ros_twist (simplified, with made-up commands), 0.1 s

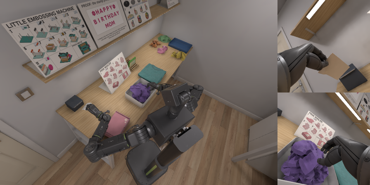R 472 -186 198, 37 20 -91, 90 15 40, 25, tips 12 21 105, 18 58 105, 4 58 105, -11 58 103, -23 60 91. L 555 393 188, 79 36 -50, -45 -20 -87, 0, tips 14 -35 104, 18 -44 105, 4 -42 105, -10 -38 101, -23 -40 92. Base. Camera -126 465 1169, 48 -42 -77, -54 -83 12

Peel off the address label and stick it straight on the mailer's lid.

right_twist: {linear: {x: 0.006, y: 0.006, z: -0.001}, angular: {x: 0.00, y: 0.00, z: 0.00}}
right_gripper: {position: 0.025}
right_thumb: {thumb_x: 0.000, thumb_y: 0.000, thumb_z: 0.000}
right_index: {index_x: 0.000, index_y: 0.000, index_z: 0.000}
right_middle: {middle_x: 0.000, middle_y: 0.000, middle_z: 0.000}
right_ring: {ring_x: 0.000, ring_y: 0.000, ring_z: 0.000}
right_little: {little_x: 0.000, little_y: 0.000, little_z: 0.000}
left_twist: {linear: {x: 0.005, y: 0.005, z: -0.005}, angular: {x: 0.00, y: 0.00, z: 0.00}}
left_gripper: {position: 0.000}
left_thumb: {thumb_x: 0.000, thumb_y: 0.000, thumb_z: 0.000}
left_index: {index_x: 0.000, index_y: 0.000, index_z: 0.000}
left_middle: {middle_x: 0.000, middle_y: 0.000, middle_z: 0.000}
left_ring: {ring_x: 0.000, ring_y: 0.000, ring_z: 0.000}
left_little: {little_x: 0.000, little_y: 0.000, little_z: 0.000}
cmd_vel: {linear: {x: -0.028, y: -0.017}, angular: {z: 0.08}}
